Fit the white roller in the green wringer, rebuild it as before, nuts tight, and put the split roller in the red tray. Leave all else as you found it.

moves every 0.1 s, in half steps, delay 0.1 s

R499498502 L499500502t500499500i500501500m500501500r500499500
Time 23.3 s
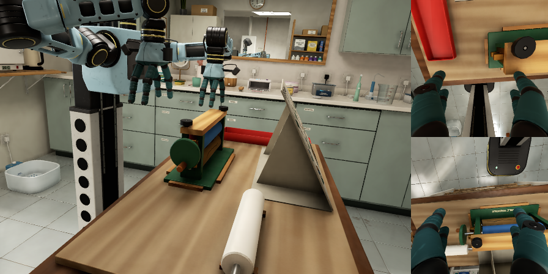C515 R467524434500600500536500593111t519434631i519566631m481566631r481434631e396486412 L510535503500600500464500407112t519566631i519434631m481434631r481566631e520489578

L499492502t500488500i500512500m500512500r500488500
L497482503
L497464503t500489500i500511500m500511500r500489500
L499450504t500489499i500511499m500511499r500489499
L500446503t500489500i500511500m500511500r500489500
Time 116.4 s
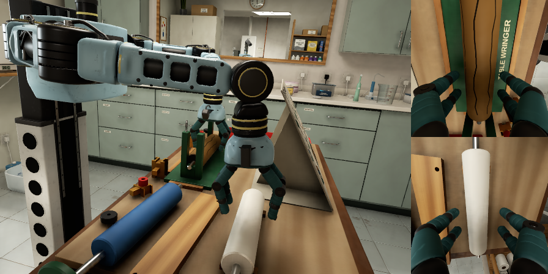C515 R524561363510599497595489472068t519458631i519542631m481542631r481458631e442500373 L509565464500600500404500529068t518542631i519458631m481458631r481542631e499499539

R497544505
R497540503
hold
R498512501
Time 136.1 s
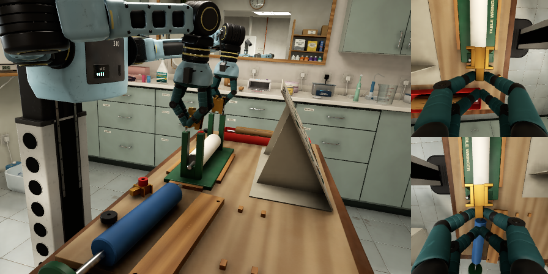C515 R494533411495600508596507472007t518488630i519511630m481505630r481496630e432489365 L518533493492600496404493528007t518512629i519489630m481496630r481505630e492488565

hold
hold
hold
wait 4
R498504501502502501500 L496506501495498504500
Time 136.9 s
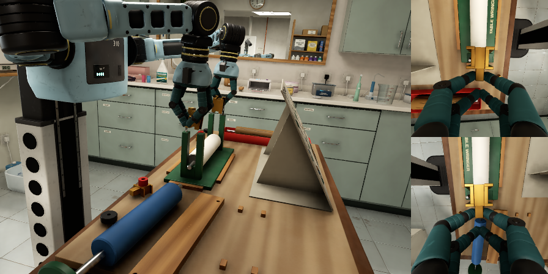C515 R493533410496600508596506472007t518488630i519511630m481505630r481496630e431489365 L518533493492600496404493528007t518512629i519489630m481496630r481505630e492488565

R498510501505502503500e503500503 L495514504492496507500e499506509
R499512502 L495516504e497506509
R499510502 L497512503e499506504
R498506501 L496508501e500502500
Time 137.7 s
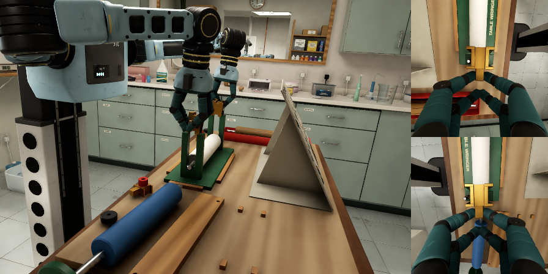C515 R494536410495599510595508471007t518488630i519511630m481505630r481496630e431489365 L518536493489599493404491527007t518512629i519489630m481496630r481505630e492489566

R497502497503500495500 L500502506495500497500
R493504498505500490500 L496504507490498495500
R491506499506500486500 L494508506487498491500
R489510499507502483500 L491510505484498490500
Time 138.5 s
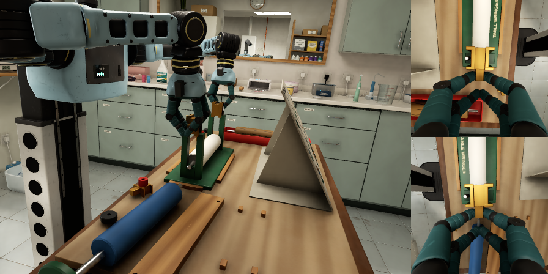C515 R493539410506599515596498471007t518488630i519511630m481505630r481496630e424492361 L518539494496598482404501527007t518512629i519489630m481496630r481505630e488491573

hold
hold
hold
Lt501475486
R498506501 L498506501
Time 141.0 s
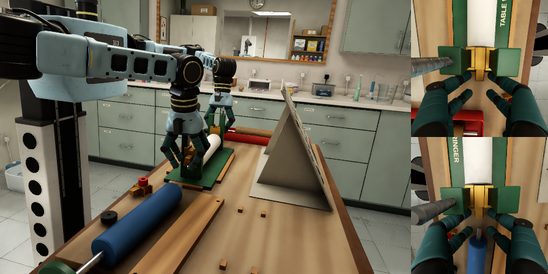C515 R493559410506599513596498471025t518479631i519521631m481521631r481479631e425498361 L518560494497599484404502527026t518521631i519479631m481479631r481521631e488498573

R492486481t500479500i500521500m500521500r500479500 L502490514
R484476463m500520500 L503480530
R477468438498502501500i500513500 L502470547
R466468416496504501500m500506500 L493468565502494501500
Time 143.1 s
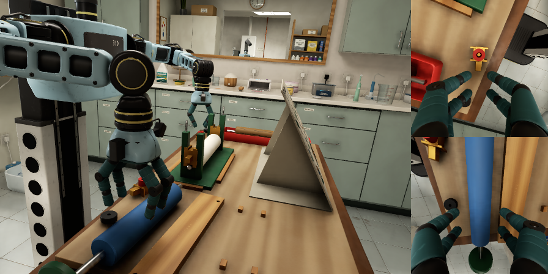C515 R473560360500600500592500461067t518458631i519542631m481542631r481459631e396497355 L501564528500600493400500494025t518521631i519479631m481479631r481521631e462498597

R498526499
R497540497498500501500
R499546496
R498544499
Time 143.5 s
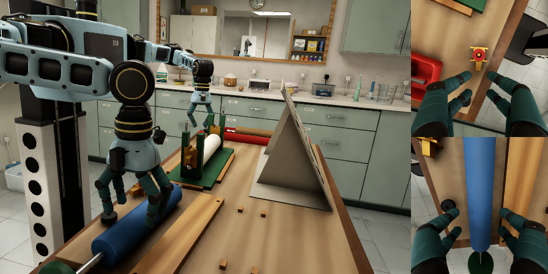C515 R473564360500600500592500462067t518458631i519542631m481542631r481459631e397498355 L500563528500600493400500494025t518521631i519479631m481479631r481521631e462498597

R498538501
R498524501
R498512501
hold
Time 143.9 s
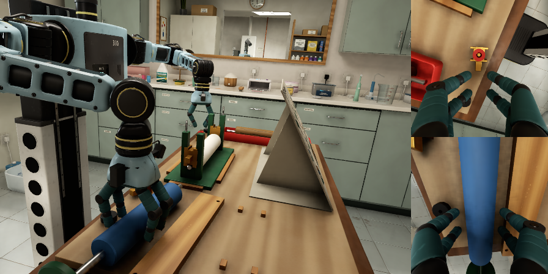C515 R473570360500600500592500461067t518458631i519542631m481542631r481459631e398500355 L501563528500600493400500494025t518521631i519479631m481479631r481521631e462498597

Rt500506500i500494500m500494500r500506500
Rt500512500i500488500m500488500r500513500
Rt500512500i500488500m500488500
Rt500512500i500488500m500488500r500512500
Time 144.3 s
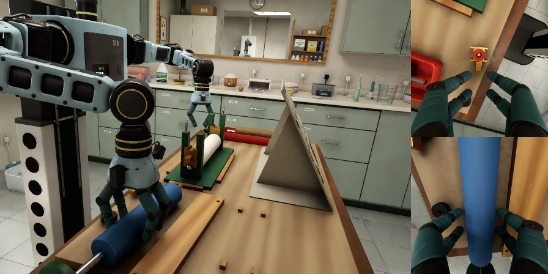C515 R473571360500600499592500461053t518466631i519536631m481536631r481465631e398500355 L501563528500600493400500494025t518521631i519479631m481479631r481521631e462498597

Rt500512500i500488500m500488500r500512500
Rt500501500i500498500m500498500r500501500
Rt500512496i500481495m500481495r500518495
Rt500523491i500463485m500463485r500534486
Rt500531486i500453476m500453476r500545476
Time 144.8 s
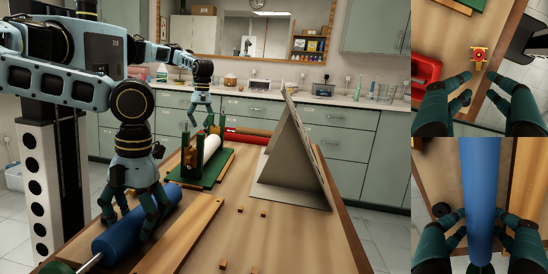C515 R473571360500600499592500462045t518471632i519532632m481532632r481471631e398500355 L500563528500600493400500494025t518521631i519479631m481479631r481521631e462498597

Ri500455477m500455477r500544477
hold
Rt500529488i500455477
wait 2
R498480501
R498458501e499486498
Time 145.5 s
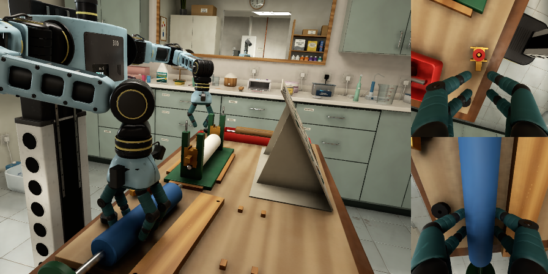C515 R473571360500600499592500462042t518472630i519530631m481530631r481472631e398500355 L501563528500600493400500494025t518521631i519479631m481479631r481521631e462498597

R501422502
R499392502
R499366504 L497500503500500500500
R499356502
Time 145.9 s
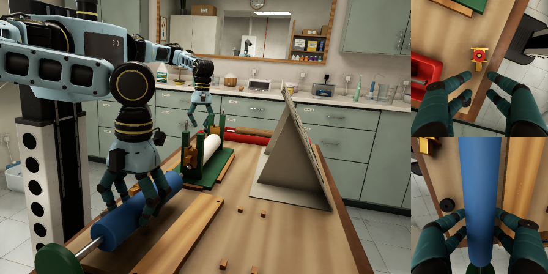C515 R473561359500600499592500461042t518472630i519530631m481530631r481472631e397497355 L501563528500600493400500494025t518521631i519479631m481479631r481521631e462498597

R499352504
R500356508
R510372533
R520394565500498500500e545470505
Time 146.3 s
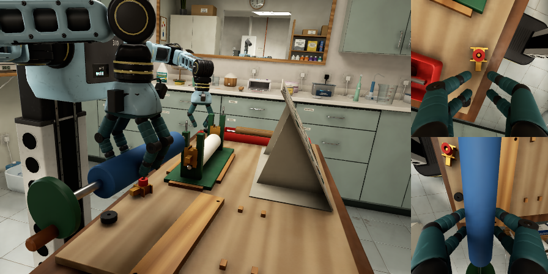C515 R473538360500600499592500461042t518472630i519530631m481530631r481472631e397493355 L500563528500600493400500494025t518521631i519479631m481479631r481521631e462498597

R532430597500496500500e559472507
R540460617500496500500e568476511
R544482629500496500500e576482515
R545492633502496499500e584484520
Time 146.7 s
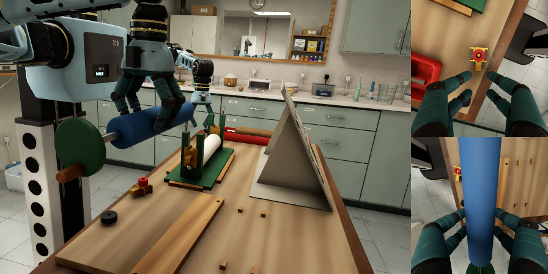C515 R478525373500600499593500463042t518472630i519530631m481530631r481472631e405489356 L500563528500600493400500494025t518521631i519479631m481479631r481521631e462498597

R545496635502494499500e590486527
R544496637502494499500e592482535
R544496637
R545496635502496499500
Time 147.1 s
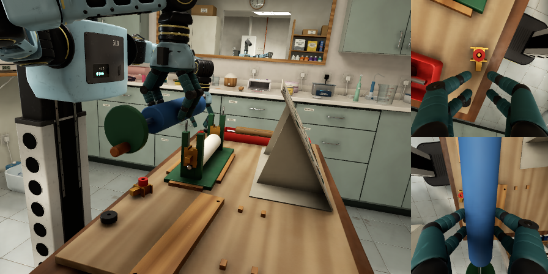C515 R485525395499600499594500466042t518472630i519530631m481530631r481472631e420486360 L501564528500600493400500494025t518521631i519479631m481479631r481521631e462498597

R545496635502496499500
R545496635502494499500
R545496635501494498500
R543496635501494498500
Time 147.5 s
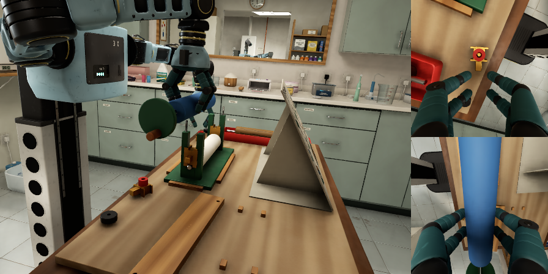C515 R493525417499600499595501468042t518472630i519530631m481530631r481472631e436484369 L501564528500600493400500494025t518521631i519479631m481479631r481521631e462498597

R542498629e579488587
R539502620501496498500e568490586
R529514589e550498568
R518526557e529508541
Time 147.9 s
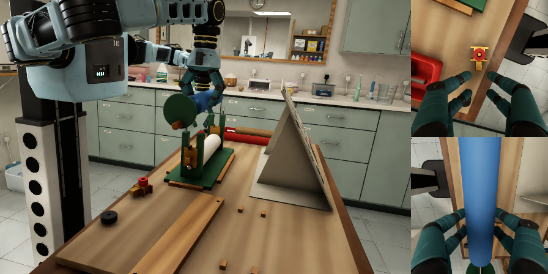C515 R501526438499600498596501471042t518472630i519530631m481530631r481472631e450482383 L501564528500600493400500494025t518521631i519479631m481479631r481521631e462498597

R506522525e513514517
R500512508504500499500e506508506
Re503502503
hold
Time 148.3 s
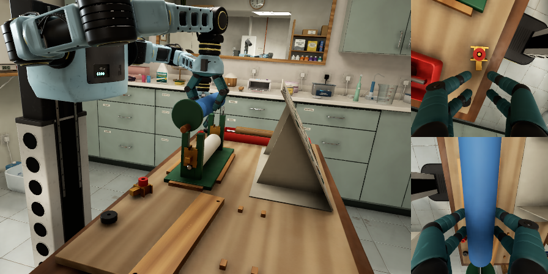C515 R503530446499600499596500471042t518472630i519530631m481530631r481472631e453483388 L501564528500600493400500494025t518521631i519479631m481479631r481521631e462498597

hold
R496508499
R495526497499498498500
R494552495t500528489
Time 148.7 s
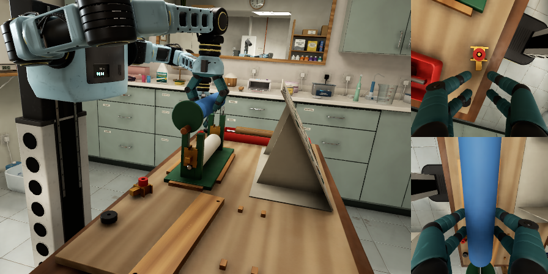C515 R503530446499600500596500471042t518472630i519530631m481530631r481472631e453483388 L501564528500600493400500494025t518521631i519479631m481479631r481521631e462498597

R494570495
R495576497
R498568499
R498554499
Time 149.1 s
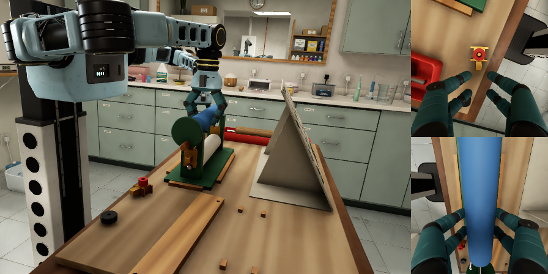C515 R503541445500600499596500472042t518472630i519530631m481530631r481472631e454488387 L501564528500600493400500494025t518521631i519479631m481479631r481521631e462498597

R496540499502500499500
R496532499
R496526499
R498516501
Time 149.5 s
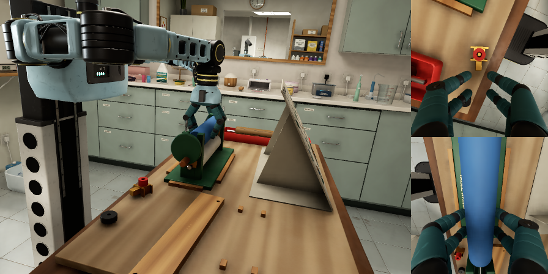C515 R503550445500600499596500472042t518472630i519530631m481530631r481472631e454492387 L501564528500600493400500494025t518521631i519479631m481479631r481521631e462498597

R498508501t500522493i500464485m500464485r500534485
Rt500508498i500487497m500487497r500513497
R498500501t500499500i500501500m500501500r500499500
Rt500497500i500503500m500503500r500497500
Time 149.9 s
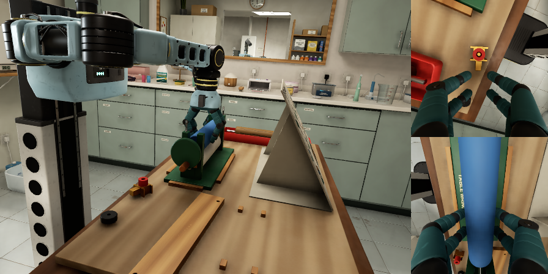C515 R503553446500600499596500472043t518472630i519531631m481531631r481472631e454494387 L500564528500600493400500494025t518521631i519479631m481479631r481521631e462498597

Rt500495500i500505500m500505500r500495500
Rt500488500i500511500m500511500r500488500
Rr500488500
Rt500493501i500506500m500506500r500492500
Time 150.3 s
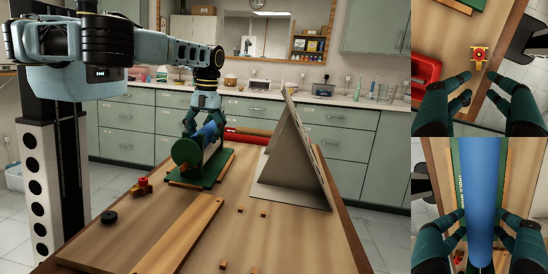C515 R503553446500600500596500472053t518466630i519536631m481536631r481467631e454494387 L501564528500600493400500494025t518521631i519479631m481479631r481521631e462498597

Ri500501500m500501500
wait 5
R497498497
hold
hold
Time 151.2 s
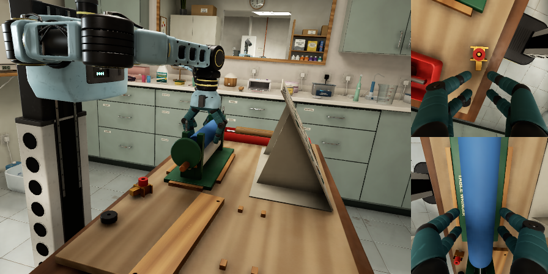C515 R503553446500600500596500472066t518459631i519541631m481541631r481459631e454494387 L501564528500600493400500494025t518521631i519479631m481479631r481521631e462498597

hold
R496484499
R496464499
R498432499
